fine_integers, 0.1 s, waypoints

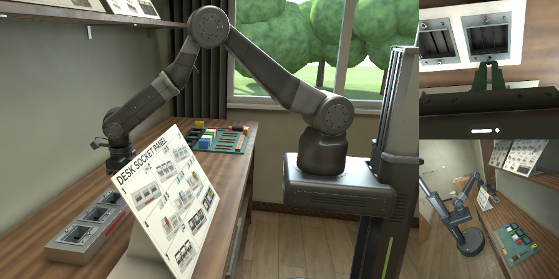R 660 162 77, 0 0 -100, 0 -100 0, 8. Base. Camera 213 969 541, 20 -93 -32, -98 -21 0
66044,16205,7714,31412,10,-9,783,0,0,0

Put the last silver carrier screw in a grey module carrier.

66077,16133,6754,31363,-97,-47,567,-15,39,1
